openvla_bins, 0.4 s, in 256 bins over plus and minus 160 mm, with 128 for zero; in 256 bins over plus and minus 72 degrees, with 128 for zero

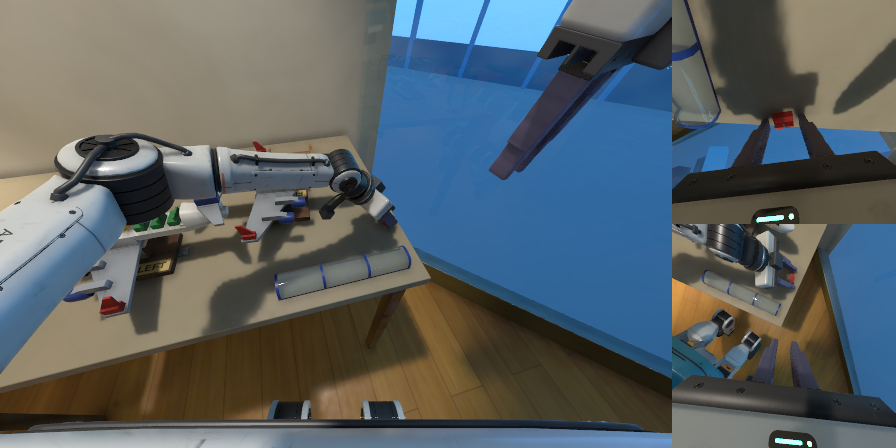R 230 -80 295, -5 60 80, 86 -38 34, 23. L 135 -23 623, 48 28 83, -58 -61 54, 53. Base. Head 0 49. Camera 473, 0 -66 -75

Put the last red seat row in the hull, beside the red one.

128 128 128 128 128 128 46 128 128 128 128 128 128 58 128 128 128 128 128
